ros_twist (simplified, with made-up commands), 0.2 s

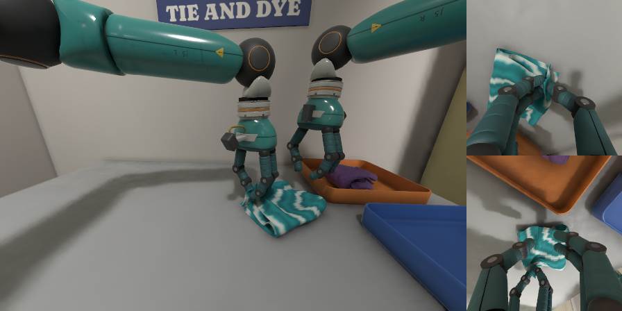R 534 -124 78, -7 8 -99, -82 -57 1, 30, tips 0 -24 145, 12 23 146, -12 23 147. L 493 -5 44, 1 -5 -100, 59 81 -3, 1, tips 0 11 147, 12 -7 148, -12 -7 148. Base. Head 6 17. Camera 195 9 208, 95 10 -29, 10 -99 0

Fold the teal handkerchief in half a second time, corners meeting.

right_twist: {linear: {x: 0.056, y: 0.038, z: 0.000}, angular: {x: 0.00, y: 0.00, z: 0.00}}
right_gripper: {position: 0.030}
right_thumb: {thumb_x: 0.000, thumb_y: 0.000, thumb_z: 0.000}
right_index: {index_x: 0.000, index_y: 0.000, index_z: 0.000}
right_middle: {middle_x: 0.000, middle_y: 0.000, middle_z: 0.000}
left_twist: {linear: {x: 0.052, y: 0.025, z: -0.010}, angular: {x: 0.01, y: -0.04, z: -0.32}}
left_gripper: {position: 0.000}
left_thumb: {thumb_x: 0.000, thumb_y: 0.000, thumb_z: 0.000}
left_index: {index_x: 0.000, index_y: 0.000, index_z: 0.000}
left_middle: {middle_x: 0.000, middle_y: 0.000, middle_z: 0.000}
cmd_vel: {linear: {x: 0.000, y: 0.000}, angular: {z: 0.00}}
head: {pan: 0.00, tilt: 0.00}
